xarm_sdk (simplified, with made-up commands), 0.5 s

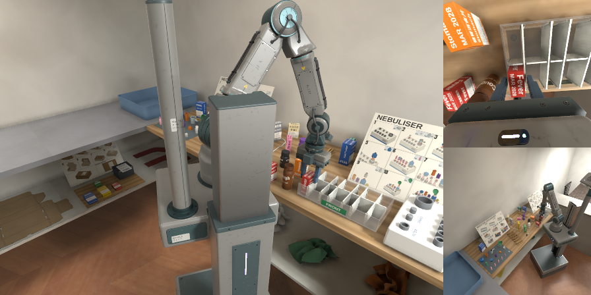R 53 -345 876, 1 0 -100, -87 -50 -1, 42. Base. Camera -677 177 1450, 86 -21 -46, -25 -97 -2
arm.set_servo_cartesian([53.3, -344.6, 875.6, -179.6, 0.0, -60.3])
arm.set_gripper_position(324)
base.move(0.0, 0.0, 0.0)

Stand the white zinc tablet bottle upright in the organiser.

arm.set_servo_cartesian([54.5, -344.5, 897.7, -179.7, 0.1, -60.3])
base.move(-0.2, 0.0, 0.0)
